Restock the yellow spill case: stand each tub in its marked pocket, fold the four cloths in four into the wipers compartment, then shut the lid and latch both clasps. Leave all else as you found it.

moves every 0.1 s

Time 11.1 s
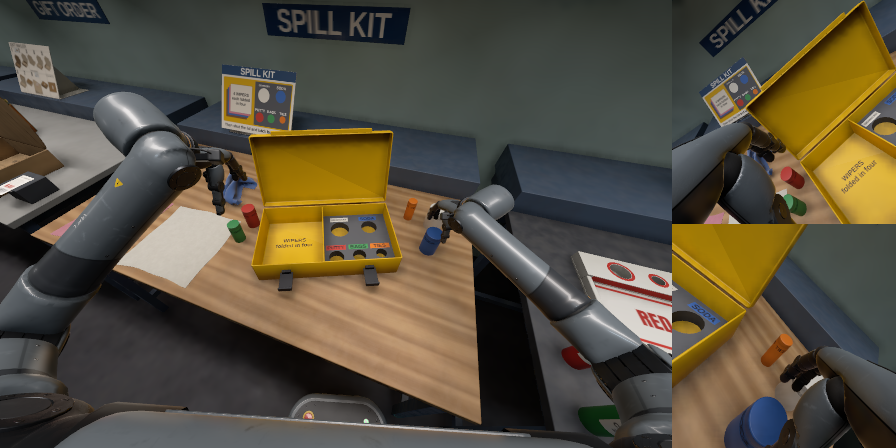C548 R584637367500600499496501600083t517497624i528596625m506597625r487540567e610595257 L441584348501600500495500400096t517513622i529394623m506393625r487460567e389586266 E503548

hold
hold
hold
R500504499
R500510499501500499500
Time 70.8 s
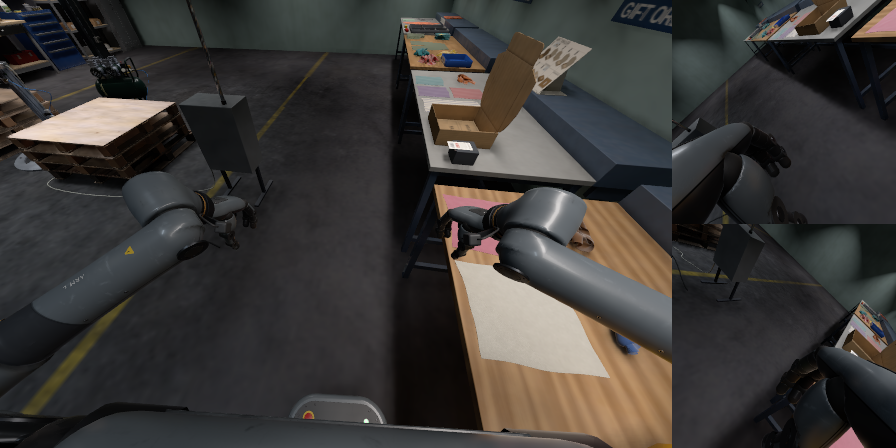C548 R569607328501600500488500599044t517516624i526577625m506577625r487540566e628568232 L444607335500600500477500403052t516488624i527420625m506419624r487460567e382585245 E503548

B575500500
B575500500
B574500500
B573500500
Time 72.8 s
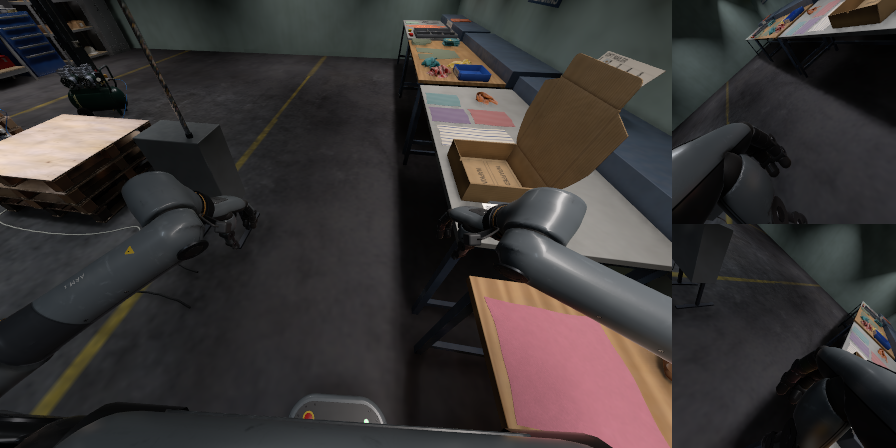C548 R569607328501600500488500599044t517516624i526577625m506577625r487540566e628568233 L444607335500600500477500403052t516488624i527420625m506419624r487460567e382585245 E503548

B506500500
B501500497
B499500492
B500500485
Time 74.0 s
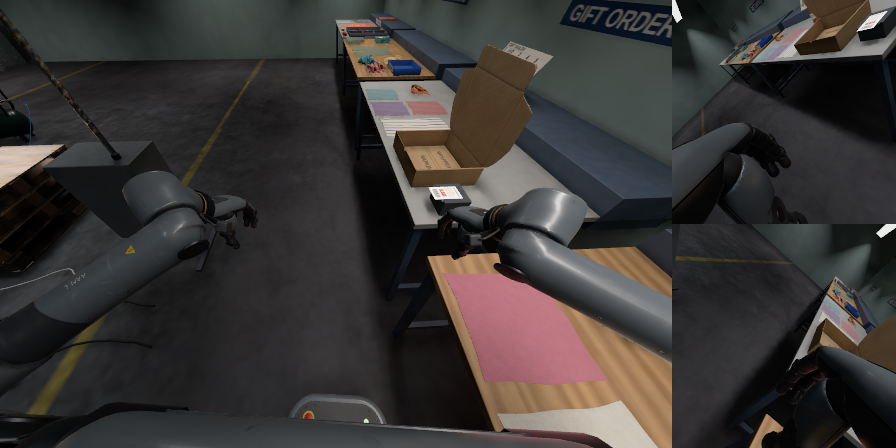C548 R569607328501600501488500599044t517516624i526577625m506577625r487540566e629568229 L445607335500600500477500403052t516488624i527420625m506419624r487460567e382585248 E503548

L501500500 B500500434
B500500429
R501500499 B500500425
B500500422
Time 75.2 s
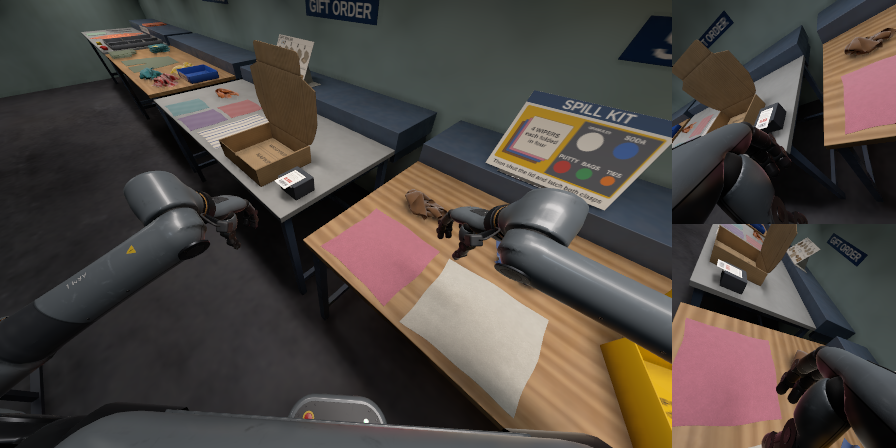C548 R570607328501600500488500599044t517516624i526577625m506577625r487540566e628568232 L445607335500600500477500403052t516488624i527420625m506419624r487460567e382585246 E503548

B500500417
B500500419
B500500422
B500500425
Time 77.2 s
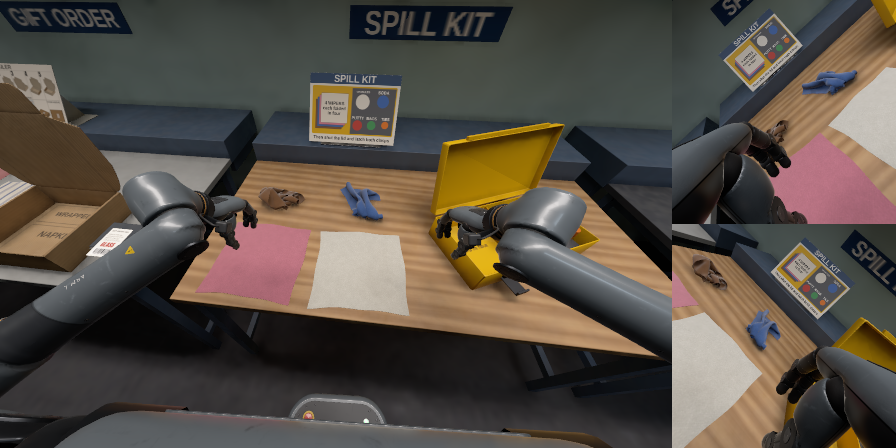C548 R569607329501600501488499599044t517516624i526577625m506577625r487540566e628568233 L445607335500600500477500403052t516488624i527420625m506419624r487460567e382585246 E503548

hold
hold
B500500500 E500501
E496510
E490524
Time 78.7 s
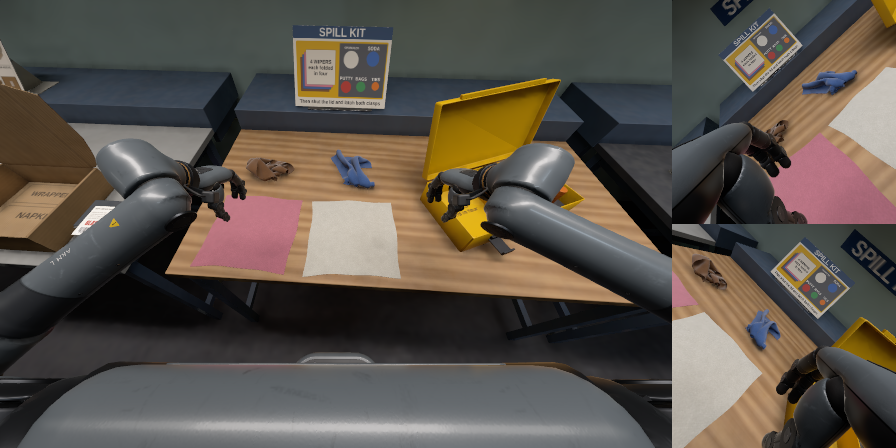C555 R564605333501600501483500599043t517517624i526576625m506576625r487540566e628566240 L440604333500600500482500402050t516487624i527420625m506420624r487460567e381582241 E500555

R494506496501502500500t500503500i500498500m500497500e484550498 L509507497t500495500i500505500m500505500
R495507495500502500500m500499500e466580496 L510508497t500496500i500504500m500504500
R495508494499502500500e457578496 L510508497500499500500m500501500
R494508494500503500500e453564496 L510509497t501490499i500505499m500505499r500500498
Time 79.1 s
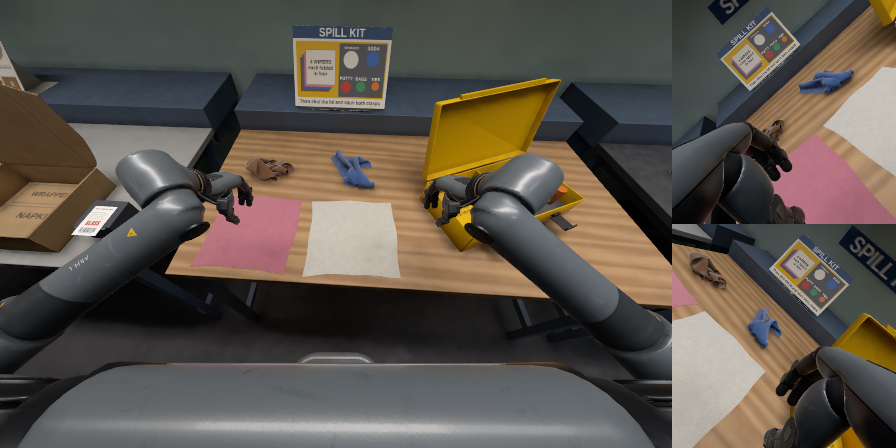C555 R561608331500600501486499599037t517520624i526574625m506574625r487540566e616593239 L444608332500600500484500401040t516482624i526426625m506425624r487460567e382584242 E500555

R490512491500504499500e442561493 L516513495500499500500t500499500i500501500m500501500r500500501
R487516488499505499500e436553488 L522518493500498500500t500501500i500499500r500500501
R484521485499507500500e442538481 L527523492500497500500r500500501e513519506
R481526482500509500500e459522474 L533526491500497499500
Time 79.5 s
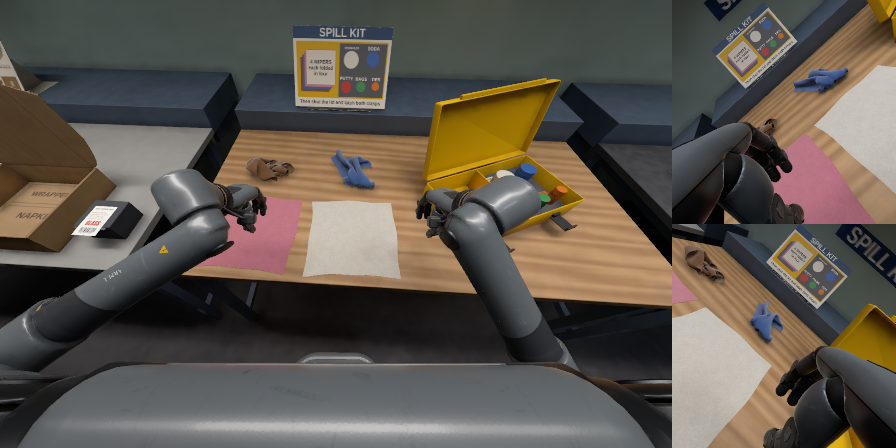C555 R556614326500600500494500600038t517520624i526574625m506574625r487540566e592614233 L453616329499600500486500401037t517480623i526426625m506427624r487460567e386589245 E500555

R480531482500508500500e478510471 L536529489500497499500
R482534485500506500500 L536529489501497500500
R486538490499505500500 L536529490500497500500
R489540494 L536530490500497500500
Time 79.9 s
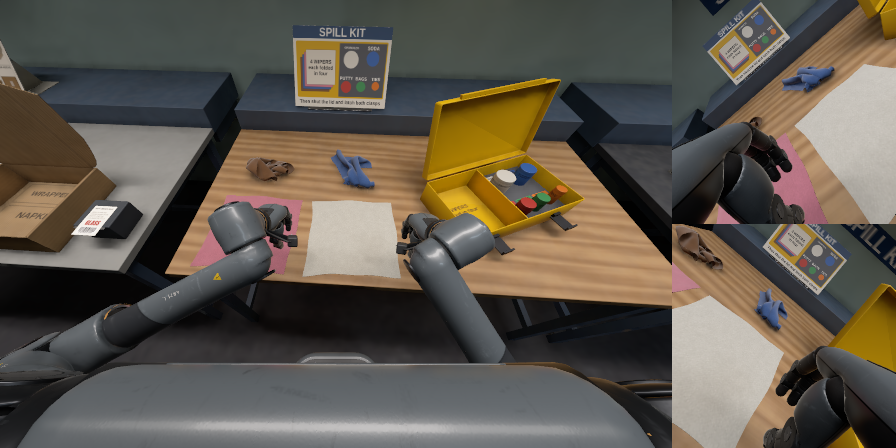C555 R549627320500600500504500600038t517520624i526574625m506574625r487540566e584617222 L467626325500600500490500400037t517480623i526426625m506427624r487460567e394599249 E500555

R491541498500501500500 L533533491500498500500
R493541499 L528537492500498500500
R496538500 L520539494
R498534500 L512539496500499499500
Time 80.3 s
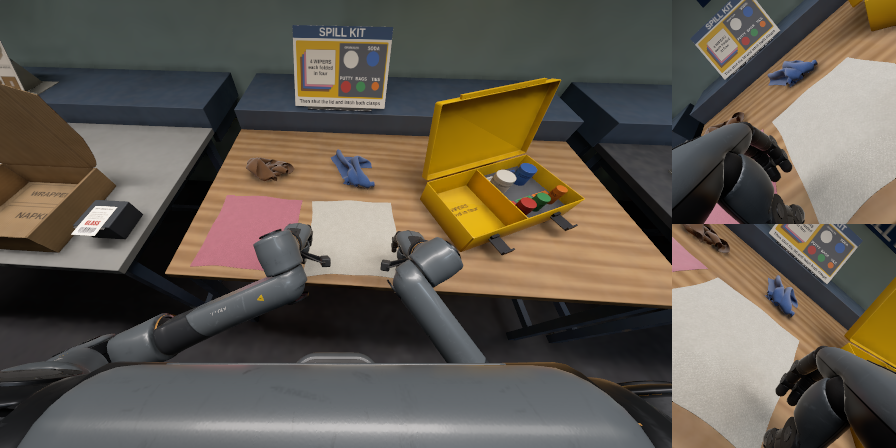C555 R546646320500600500506500600038t517520624i526574625m506574625r487540566e583616216 L481643321499600500494500400037t517480623i526426625m506427624r487460567e403607249 E500555

R499529499 L506535498
R500523500 L502529499
R500517500 L500522500
R500512500 L499515500
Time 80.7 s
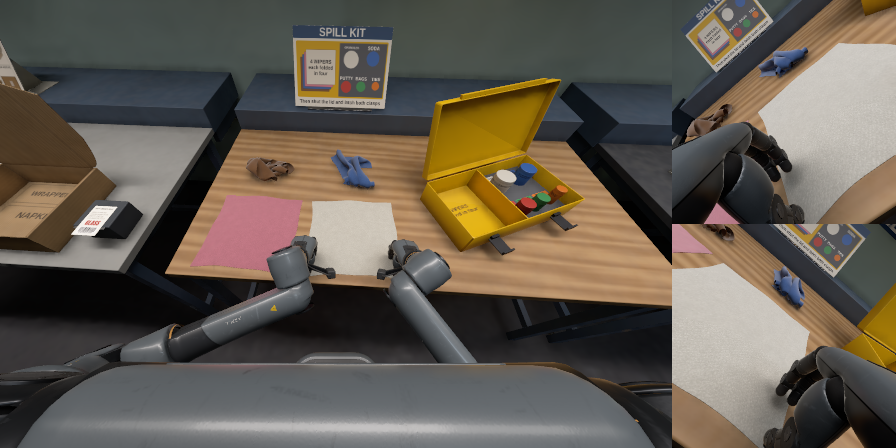C555 R546657320500600500506500600038t517520624i526574625m506574625r487540566e582616213 L482656321500600500494500400037t517480623i526426625m506427624r487460567e405610246 E500555

R500507500 L500508500
L500503500
hold
hold
hold
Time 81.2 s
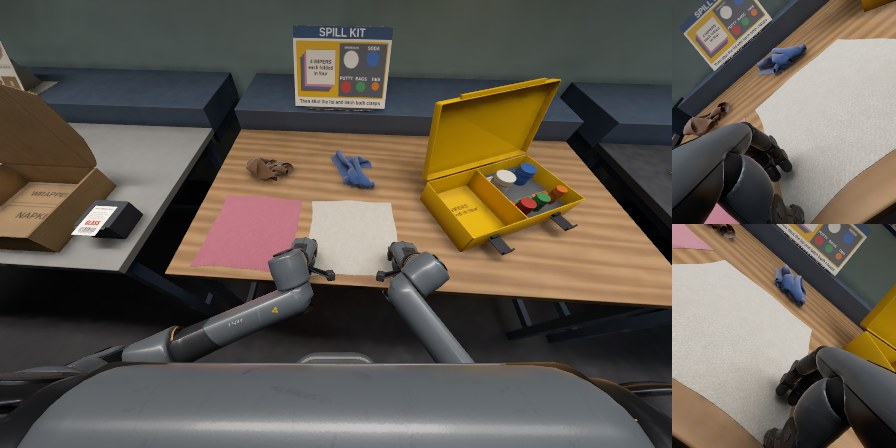C555 R545658320500600500506500600038t517520624i526574625m506574625r487540566e582616213 L482659321500600500494500400037t517480623i526426625m506427624r487460567e406610245 E500555

R500501500 L500501500e499498503
R500503500 L501503500
R500505500 L502505500
R500505500 L502505500
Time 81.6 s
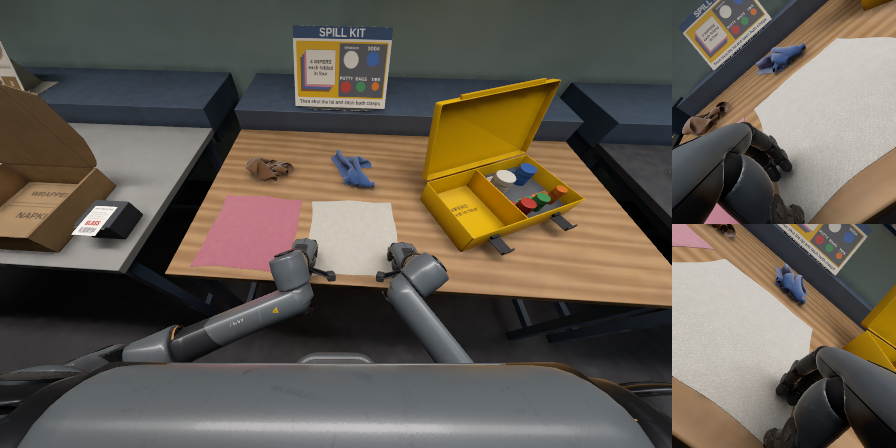C555 R546660320500600500506500600038t517520624i526574625m506574625r487540566e582616213 L483660321500600500494500400037t517480623i526426625m506427624r487460567e406610246 E500555

R500504500 L501504500
R500504499 L501504500
R500504499
Rm500501500
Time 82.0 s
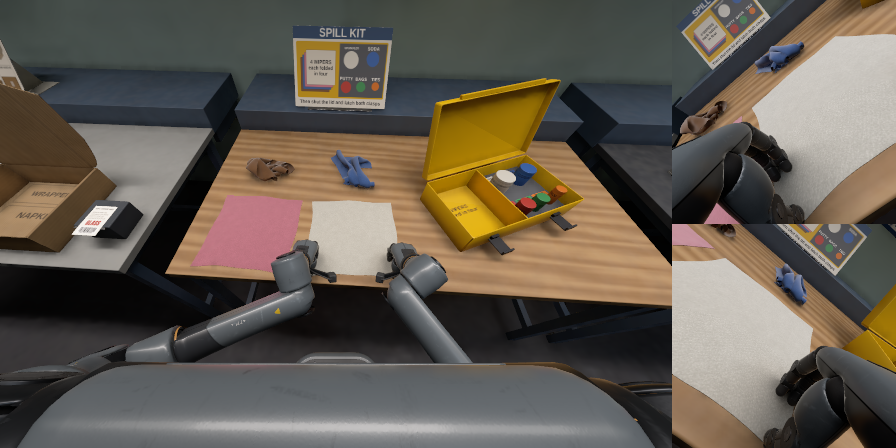C555 R546660320500600501506499600037t517520624i526574625m506573625r487540566e581616213 L483661321500600500494500400037t517480623i526426625m506427624r487460567e406610246 E500555

hold
Ri500499500
Rt501500499i500499499
R500503500 L501502500
R500502500
L500502500
Ri500501500
Rt500504500i500499500m500498500r500500499 Lm500499500
Rt500508499i500497500m500496499r500500497
Rt500508499 Lt500497500i500502500m500502500
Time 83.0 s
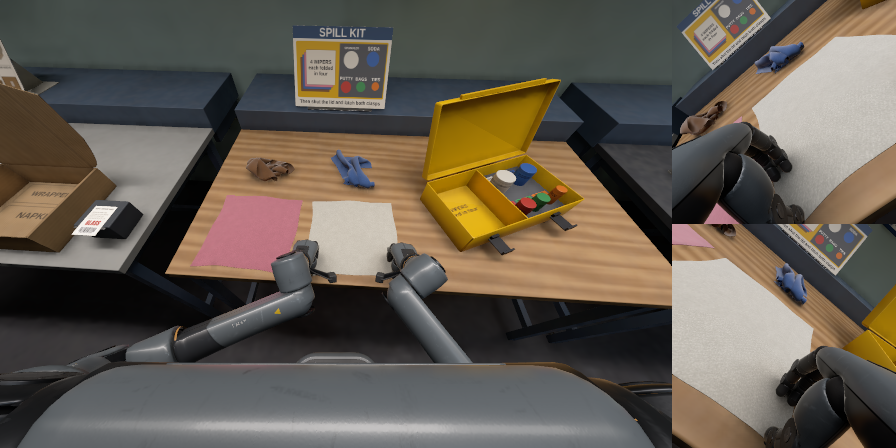C555 R545661320500600500506500600033t517523623i526573624m506572624r487540565e581616213 L483661321500600500494500400037t517480623i526426624m506426624r487460567e406610246 E500555

Rt500507499i500496500m500496499r500500497 Lt500495500i500504500m500504500
Ri500496500m500497500r500500497
Rt500503500i500496500m500497500r500500497 L500503500t500496500i500504500m500504500
Rt500503500i500497500m500497500r500500497 Lt500496500i500504500m500504500
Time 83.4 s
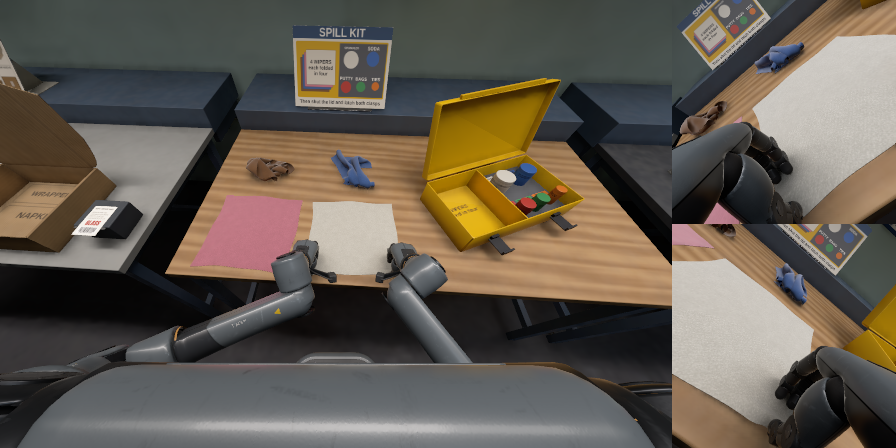C555 R545661320500600500506500600022t517530622i526569624m506567623r487540561e581616213 L483661321500600500494500400030t516476623i526430624m506431624r487460567e406610246 E500555

Rt500503500i500497500m500497500r500500497 Li500504500m500504500
Rt500503500i500496500 Lt501496500i500505500m500504500
Rt500503500m500498500r500501498 Lt501496500i500505500m500504500
Rt500504499i500495499m500497499 Lt501495500i500505500m500504500
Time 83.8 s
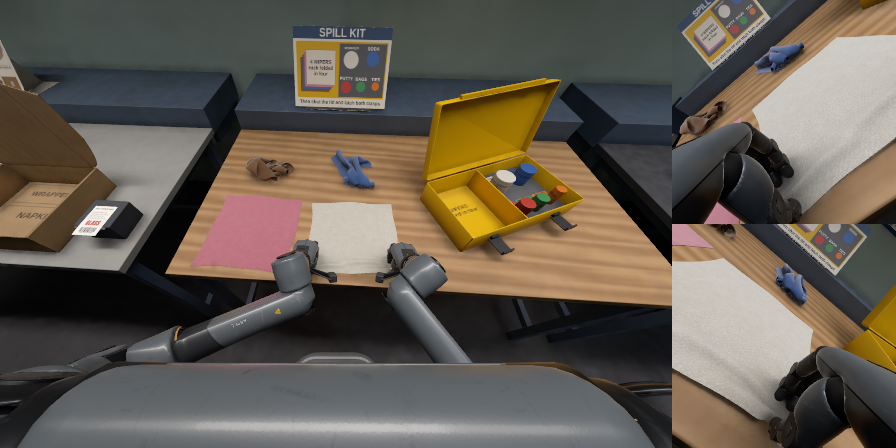C555 R545660320500600500506500600017t517532622i525567625m506564623r487540558e581616213 L483661321500600500494500400021t516473624i525435625m506436624r487460567e406610246 E500555

Rm500497500r500501499 Lt500495500i500505500m500504500
Rt500503499i500496499r500501499 Lt500495500i500505500m500504500
Rt500502500r500502499 Lt500495500i500505500m500504500
Rt500502500m500499500 Lt500495500i499505500m500504500
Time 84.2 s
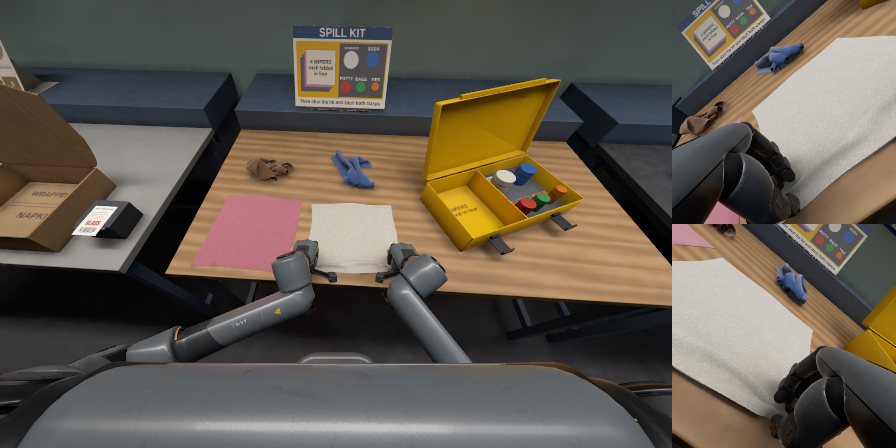C555 R545661320500600500506500600011t518535621i525564624m506562623r487542557e581616213 L483661321500600500494500400012t517468624i525440625m506440624r487460567e406610246 E500555

Rt500502500i500497500m500499500 L499503500t500494500i499506500m500504500
Rm500498500 Lt500494500i499506500m500505501
Rt500502500 Lt500494499i499507499m500505500
Rt500503500i500497500m500498500 Lt500494500i499507499m500506500
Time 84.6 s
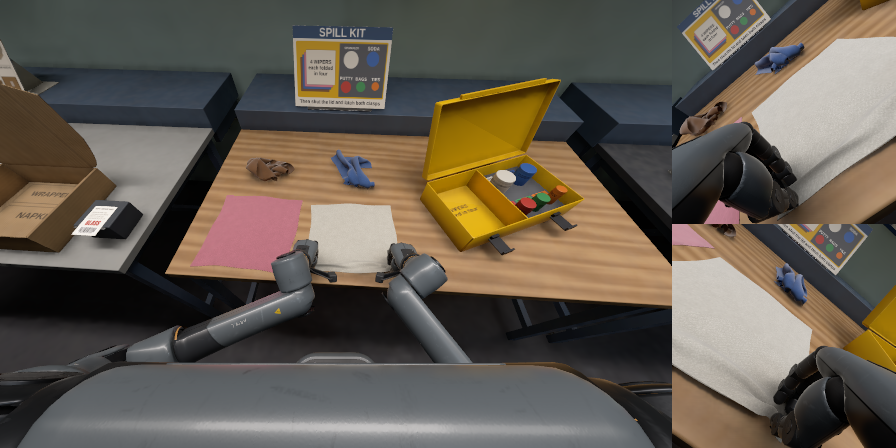C555 R545661320500600500506500600008t518536622i525562624m506560623r486543556e581616213 L483661321501600500494500400002t517464624i524446625m506445625r487460567e406610246 E500555

Lt500497499i499507498m500506499
Rt500503499i500496499m500498499 Lt500494499i500504499m500503499
Rt500504499i500496499 Lt501488497i499507498m500505498r500500498
Rm500498500 Lt501485495i499508497m500505497r500500497
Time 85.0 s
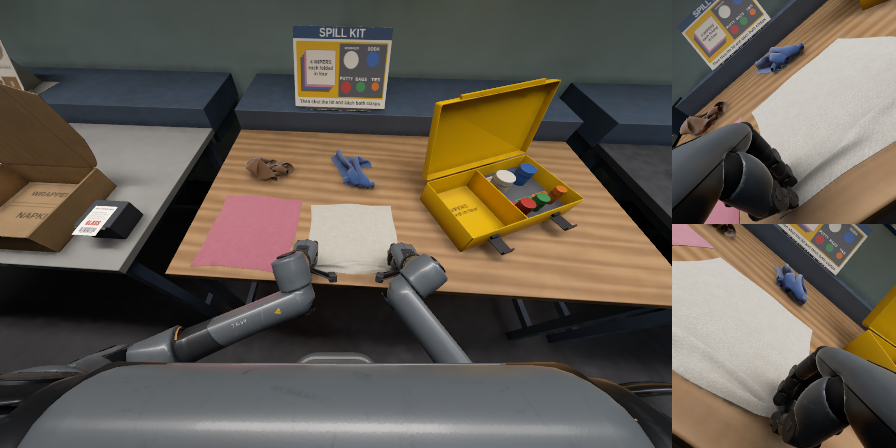C555 R545661320500600500506500600004t518539621i525560624m506558623r486543556e581616213 L483661321500600500494500400000t517464625i524447626m506448625r487460566e406610246 E500555

Lr500500497
Lm500506497r500500497
Ri500497500m500499500 Lt501486496r500500497
Lr500500497
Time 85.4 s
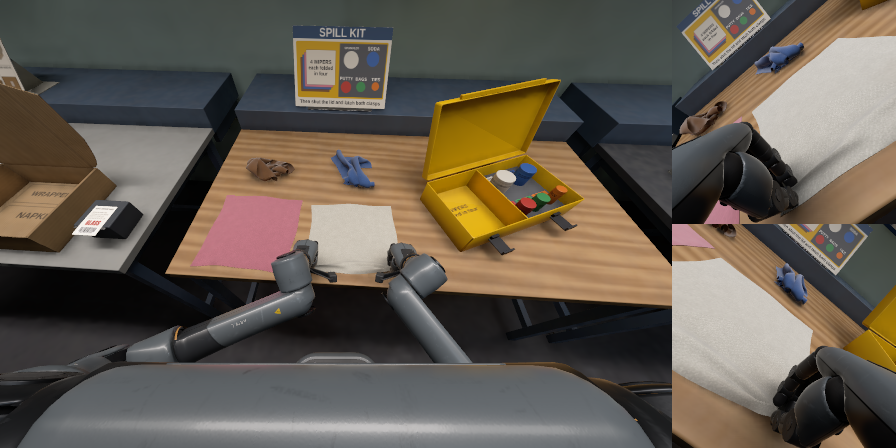C555 R545661320500600500506500600002t518539622i525560624m506556623r486543556e581616213 L483661321500600500494500400000t517463624i524448625m506448625r487460562e406610246 E500555

Rt499503499i500497499 Lr500500497
Ri500496499m500499500 Lr500500497
hold
Lr500499498
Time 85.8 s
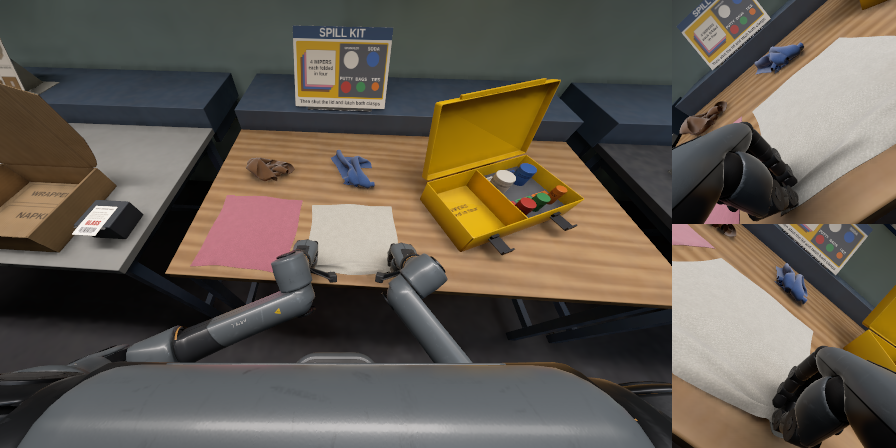C555 R545661320500600500506500600000t517541621i524557624m506555623r486543556e581616213 L483661321500600500494500400000t517463625i524447625m506448625r487459558e406610246 E500555

Rt500502500
Lr500499499
Rt500502500m500499500 Lr500499499
Rt500503499i500497499 Lr500499499
Lr500499499
Rm500499500
hold
Rt500502500
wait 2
R501498500t500504499i500496499m500499500 L499500501t501484495i499509497
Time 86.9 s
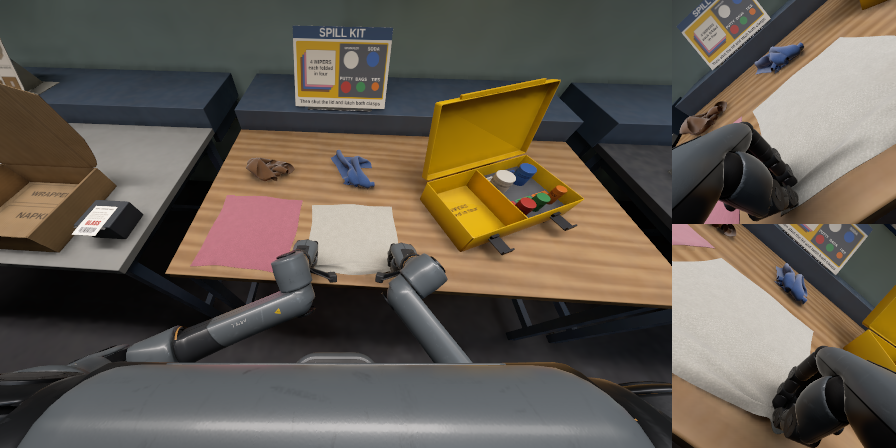C555 R545661320500600500506500600000t517543622i524557624m506553623r486543556e581616213 L483661321500600500494500400000t517463625i524447625m506448625r486457556e406610246 E500555

R501494501t501508497i499494498m500497498 L499497501t502480493i499511496m500508496
R500492502t501508497i500494498m500496498 L500493502
R500491502 L500491502t502480493i499511496
R500491503 L500491502m500508496
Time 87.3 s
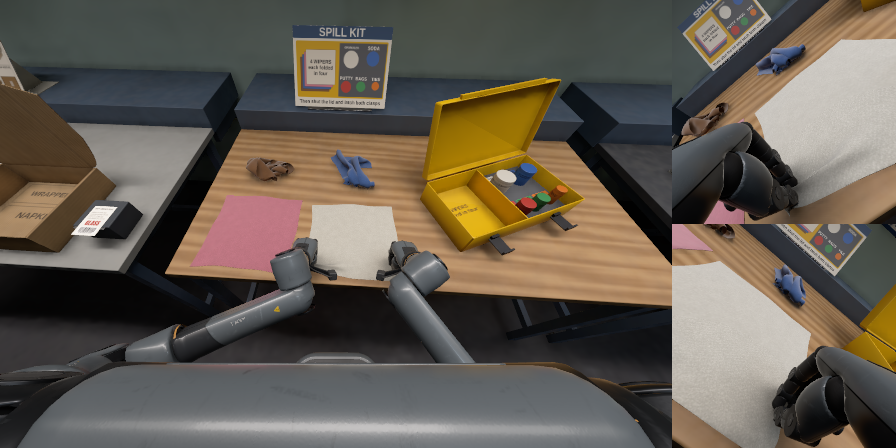C555 R546658320500600500506500600000t517544621i524555623m506552622r486543556e582616213 L483659321500600500494500400000t517462624i524448625m506449625r486457556e406610246 E500555

R500491504t500494502i500502501m500502502r500497510 L500491503
R500491505t500497502i500499501m500499502 L501490505i499511496m500508496
R500490507t500498502i500498501 L501489507
R500488509t500501501i500496500r500500503e503502512 L500488508
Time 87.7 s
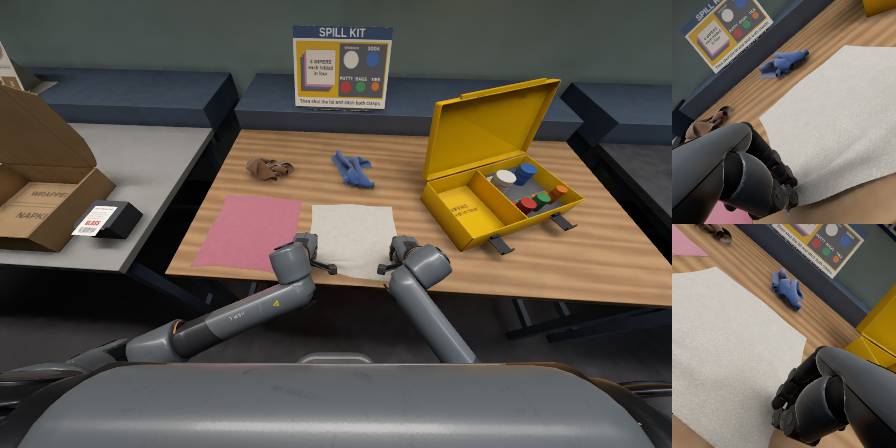C555 R546654322500600500506500600000t517541623i524555625m506552624r487540566e582617216 L483655323500600500494500400000t517462624i524448625m506449625r486457556e407610248 E500555

R500486509t500501500i500499500r500500501 L500487509
R500488508t501508497i500496498m500496498r500500498 L500489508
Rt500504499i500498499m500497499r500500497 L500493505
Rt500502499m500498499r500500497
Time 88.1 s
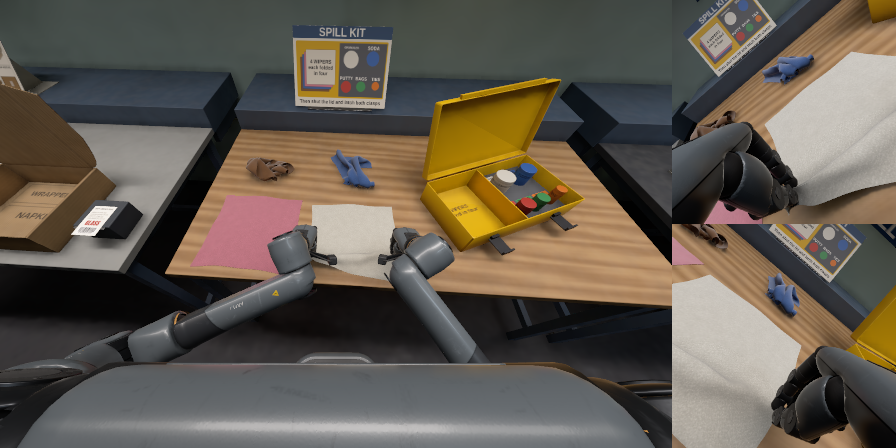C555 R546649325500600500506500600000t517542623i524554624m506550624r487540565e582617220 L483650327500600500494500400000t517462624i524448625m506449625r486457556e407609251 E500555

Rm500499500r500500497
hold
R499501499t500498500i500503500m500504500r500500499
R497502497t500486501i501514501m500515501r500500502
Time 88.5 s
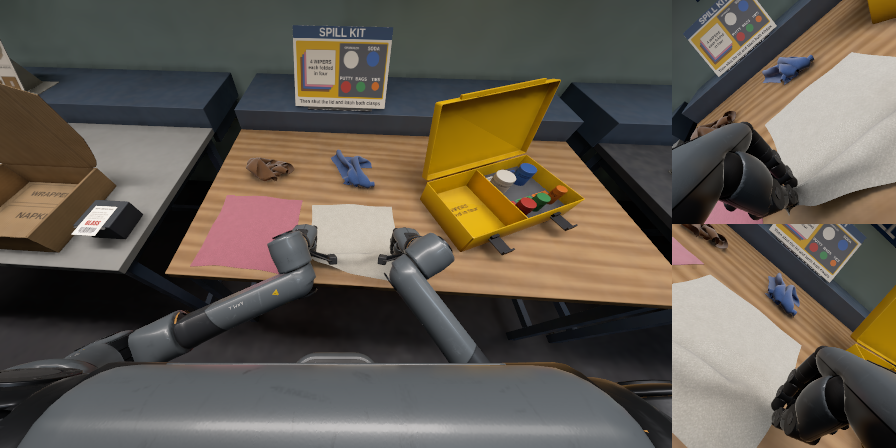C555 R545649325500600500506500600000t517541623i524554624m506551624r487540562e582617220 L483650327500600500494500400000t517462624i524448625m506449625r486457556e407609251 E500555

R495503496501500500500t500476501i502518501m500524501r500500504
R495503496t500477500i502519500m500520500r500500504
R495503495i501513500m500514500
R496503495
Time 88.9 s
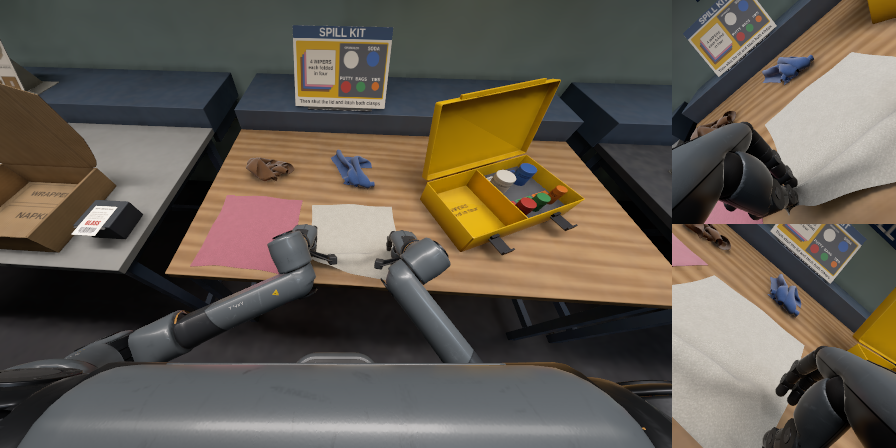C555 R543650323500600501506499600042t517517624i526576625m506576625r487540566e581617218 L483650327500600500494500400000t517462624i524448625m506449625r486457556e407609251 E500555

R496503496501500500500t500498500m500503500
R495503496
R495503496
R496504496501500500500
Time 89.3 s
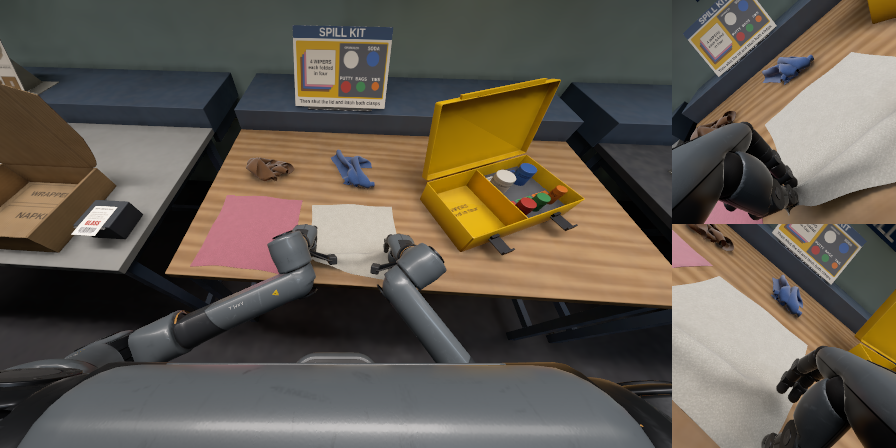C555 R541652322500600502506498600047t517515624i526578625m506578625r487540566e580617217 L483650327500600500494500400000t517462624i524448625m506449625r486457556e407609251 E500555

R497505497
R497505497
R498506498
R499507499
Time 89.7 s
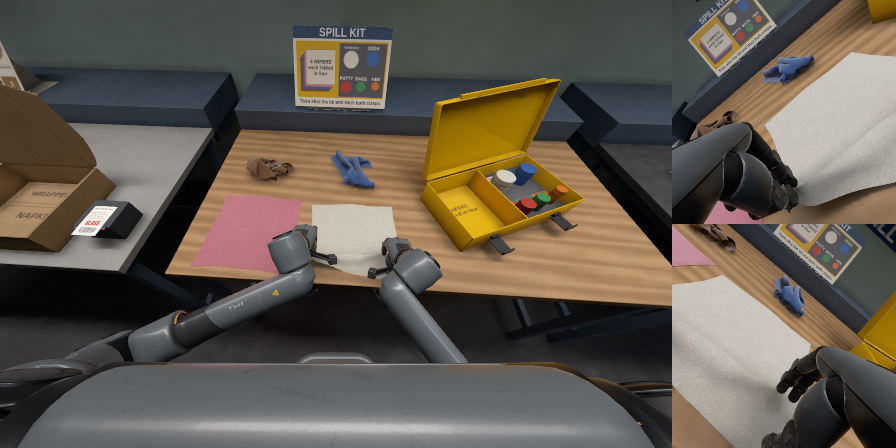C555 R540654320500600503506497600047t517515624i526578625m506579625r487540566e580617215 L483650327500600500494500400000t517462624i524448625m506449625r486457556e407609251 E500555

R499507499
R500507499
R500506500
R500506500
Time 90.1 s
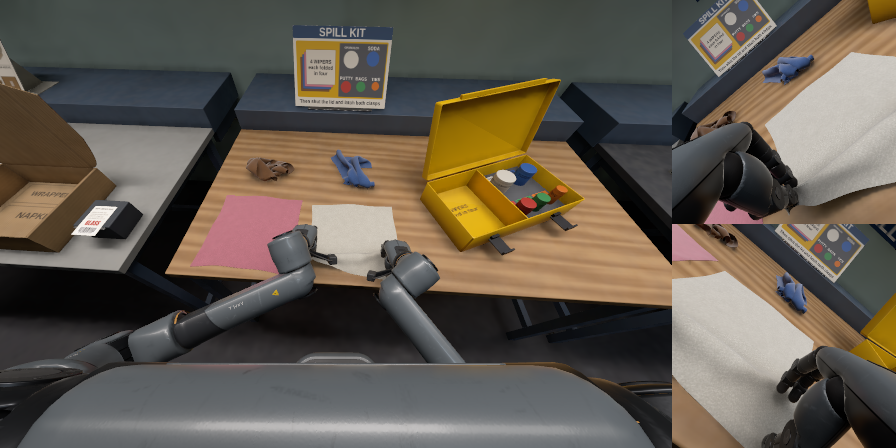C555 R540657320500600503506497600047t517515624i526578625m506579625r487540566e580617214 L483650327500600500494500400000t517462624i524448625m506449625r486457556e407609251 E500555

R500507500
R500507500
R500506500
R500506500
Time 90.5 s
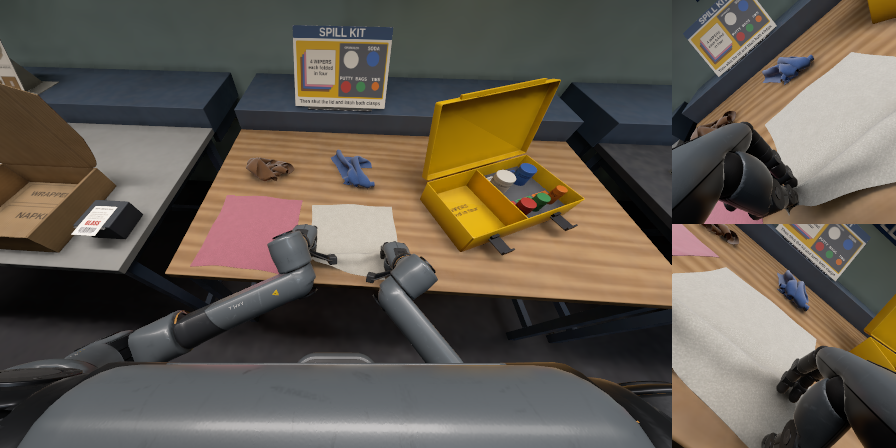C555 R540660320500600503506497600047t517515624i526578625m506579625r487540566e579617214 L483650327500600500494500400000t517462624i524448625m506449625r486457556e407609251 E500555

R500505500
hold
hold
hold
Rt500501500
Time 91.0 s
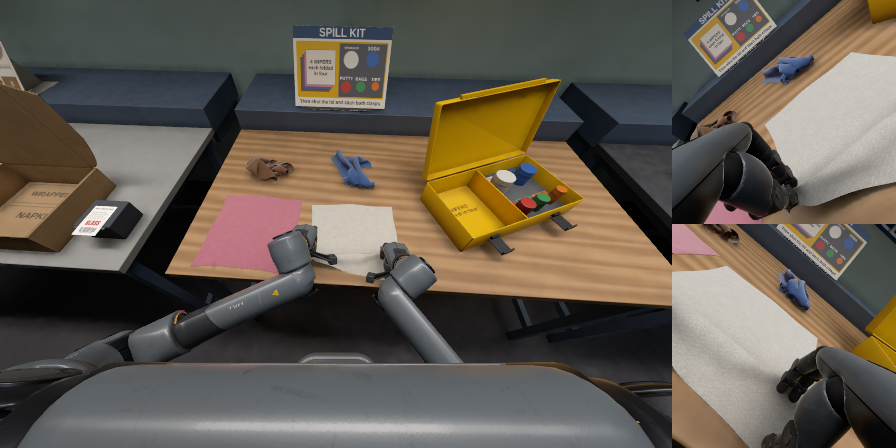C555 R540660321500600502506498600047t517515623i526578625m506578625r487540566e579617214 L483650327500600500494500400000t517462624i524448625m506449625r486457556e407609251 E500555

Rt500506500i499494499m500495499
hold
Ri499494500m500495500
Rt501505500i500496500m500496500
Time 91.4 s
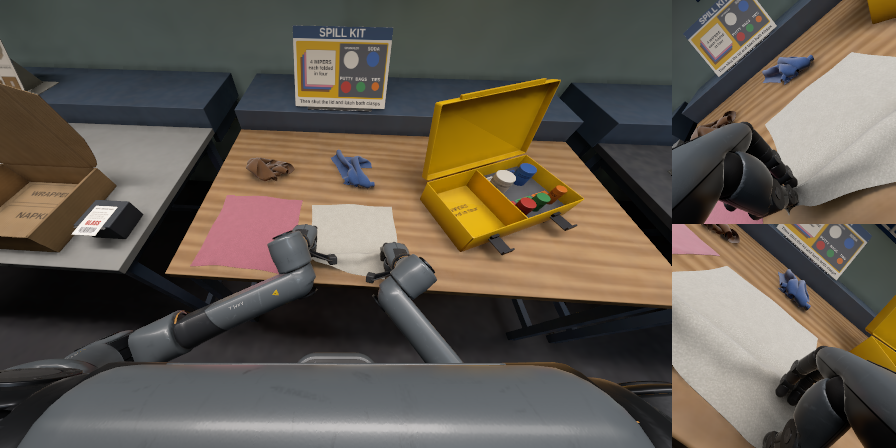C555 R540660321500600502506498600039t516517624i526572625m506573624r487540566e579617215 L483650327500600500494500400000t517462624i524448625m506449625r486457556e407609251 E500555

Ri500496500m500496500
Rt501505500i500495500m500496500
Ri500496500m500496500
Rt500505500i500495500m500496500
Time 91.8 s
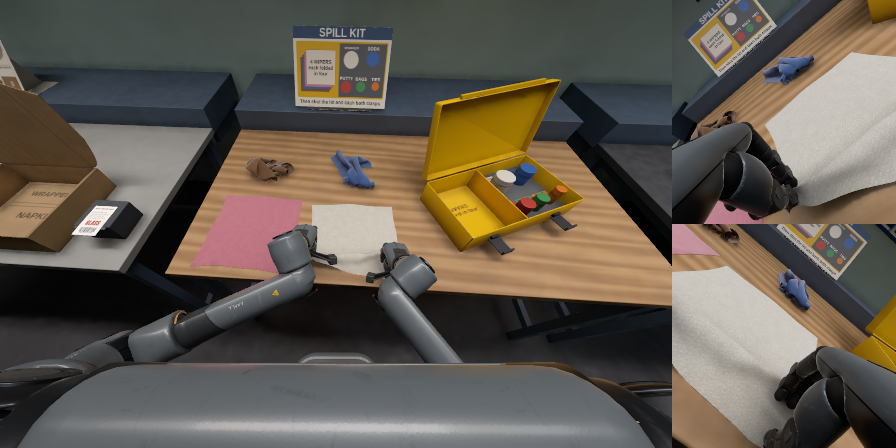C555 R540660320500600502506498600031t516520624i525566625m506568624r487540566e579617215 L483650327500600500494500400000t517462624i524448625m506449625r486457556e407609251 E500555

Rt500506500i500495500m500496500
Ri500495500m500496500
Rt501506500i500495500m500496500
Rt501506500i500495500m500496500
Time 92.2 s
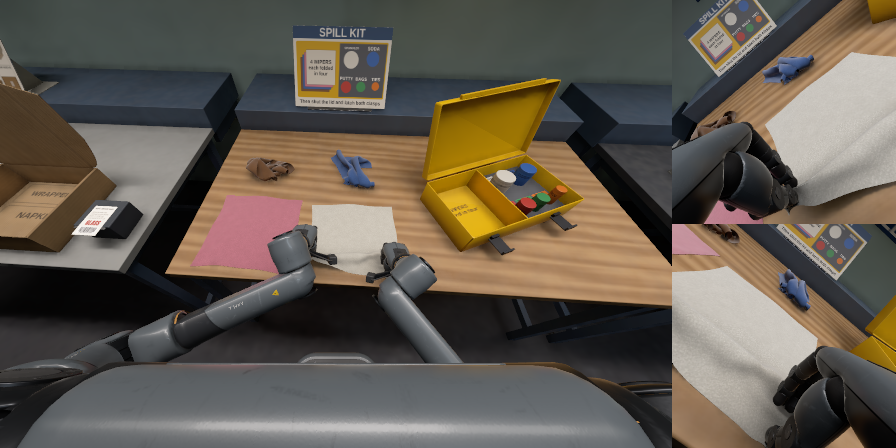C555 R540660321500600502506498600022t516523624i525560625m506563624r487540566e579617215 L483650327500600500494500400000t517462624i524448625m506449625r486457556e407609251 E500555

Rt501507500i500495500m500496500
Rt500507500i499495500m500496501
Rt500507500i499494500m500496501
Rt500507500i499494500m500495500
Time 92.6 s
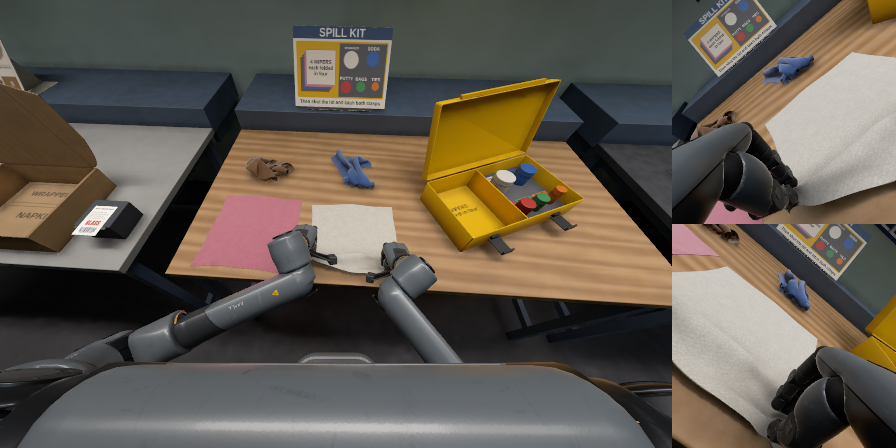C555 R540660321500600502506498600011t516529624i524555625m506558625r487540566e579617215 L483650327500600500494500400000t517462624i524448625m506449625r486457556e407609251 E500555

Rt501508499i499494499m500494499
Rt501508499i499494498m500494499
Rt501503499m500495500
Ri500498499m500495500
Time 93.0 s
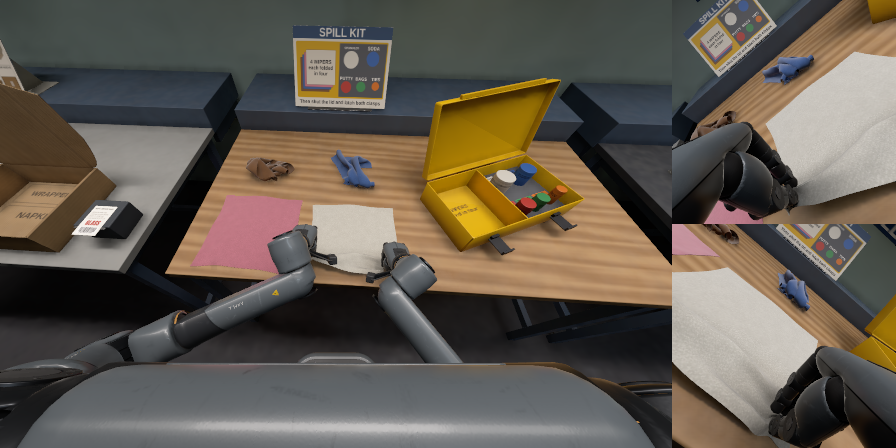C555 R540660321500600503506497600002t516532624i524550624m506551625r487540566e579617214 L483650327500600500494500400000t517462624i524448625m506449625r486457556e407609251 E500555

Rt501504499i500499500m500499500
Rt501508498i500498499m500499498
Rt502512497i500496498m500498498r500500497
Rt502513497i500495498m500497498
Rr500500497
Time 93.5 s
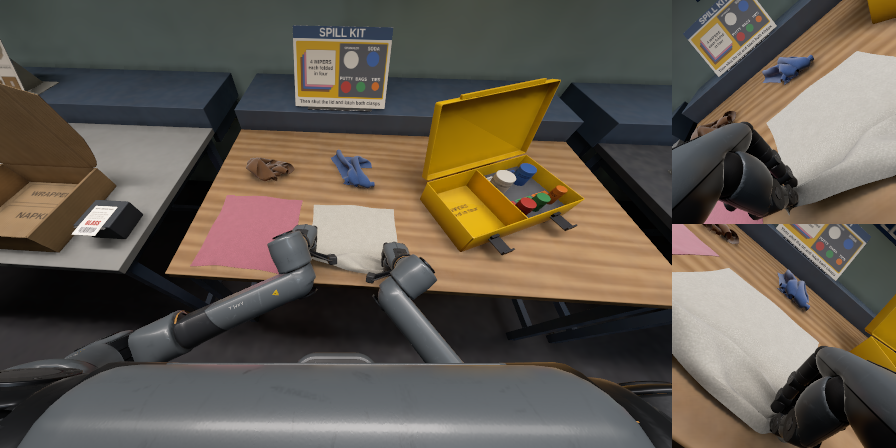C555 R540660321500600503506497600000t516535624i524551624m506550624r487540564e579617214 L483650327500600500494500400000t517462624i524448625m506449625r486457556e407609251 E500555

Rr500500497
Rr500500497
Rr500500497
Rr500500497
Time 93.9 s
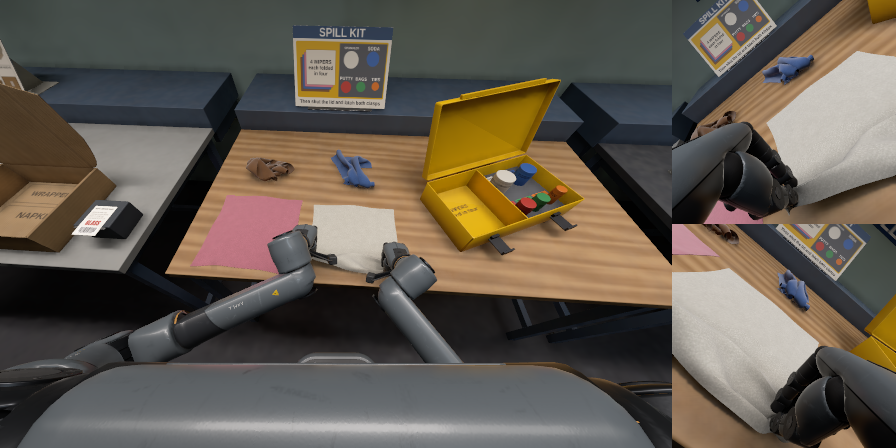C555 R540660321500600503506497600000t516536624i524551625m506550624r487540560e579617214 L483650327500600500494500400000t517462624i524448625m506449625r486457556e407609251 E500555

hold
Rr500501498
hold
Rr500501499
Rr500501499
Rr500501499
Rr500501499
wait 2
